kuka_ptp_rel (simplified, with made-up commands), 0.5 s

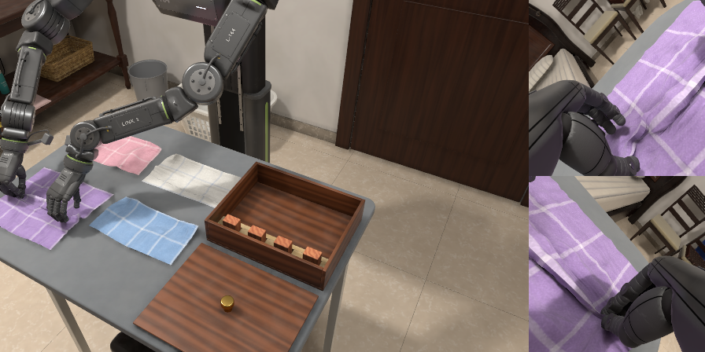R joints 48 35 -76 64 40 -31 37, 610 -223 12, 2 1 -100, 98 17 2, 0, tips 13 33 103, 18 41 105, 3 37 105, -10 38 102, -24 40 92. L joints 44 -4 -63 49 6 -50 53, 602 -54 29, 4 -1 -100, -99 14 -5, 34, tips 12 -16 104, 19 -63 106, 3 -62 106, -11 -63 102, -23 -64 91. Torso joints 874. Base. Camera 1071 759 848, -66 -36 -66, -48 88 0

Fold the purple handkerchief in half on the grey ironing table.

R: GRIP(0.1)
L: PTP_REL {A1 0.79, A2 -0.56, A3 -2.47, A4 -2.77, A5 0.92, A6 2.09, A7 1.72}
L: GRIP(33.9)
